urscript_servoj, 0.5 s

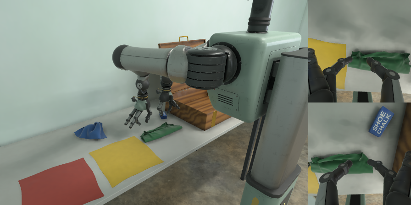R joints 88 16 -112 76 -67 3 -120, 579 -96 92, 0 1 -100, 1 -100 -1, 37, tips 0 -28 145, 23 103 129, 0 27 146, -23 102 130. L joints 89 13 -115 74 -65 6 -118, 577 82 88, -1 0 -100, -1 -100 0, 35, tips 0 27 145, 23 -102 129, 0 -26 147, -23 -102 129. Torso joints 802. Base. Camera -280 719 684, 70 -59 -41, -64 -77 2
servoj([1.5291, 0.2781, -1.9537, 1.3212, -1.1706, 0.0526, -2.0869]) # right
rq_move(181) # right
set_thumb([0.000, -0.028, 0.145]) # right
set_index([0.023, 0.103, 0.129]) # right
set_middle([0.000, 0.027, 0.146]) # right
set_ring([-0.023, 0.102, 0.130]) # right
servoj([1.5476, 0.2247, -2.0097, 1.2959, -1.1385, 0.1006, -2.0513]) # left
rq_move(185) # left
set_thumb([0.000, 0.027, 0.145]) # left
set_index([0.023, -0.102, 0.129]) # left
set_middle([0.000, -0.026, 0.147]) # left
set_ring([-0.023, -0.102, 0.129]) # left
set_torso([0.802])
set_base([0.000, 0.000, 0.0000])

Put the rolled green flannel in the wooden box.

servoj([1.5648, 0.2855, -1.9360, 1.3425, -1.2057, 0.0762, -2.0770]) # right
rq_move(174) # right
set_thumb([0.000, -0.029, 0.145]) # right
set_middle([0.000, 0.028, 0.146]) # right
set_ring([-0.023, 0.103, 0.129]) # right
servoj([1.5855, 0.2413, -1.9917, 1.3280, -1.1719, 0.1212, -2.0425]) # left
rq_move(175) # left
set_thumb([0.000, 0.029, 0.145]) # left
set_index([0.023, -0.102, 0.130]) # left
set_middle([0.000, -0.027, 0.147]) # left
set_ring([-0.023, -0.103, 0.129]) # left
set_base([0.000, 0.000, -0.0003])
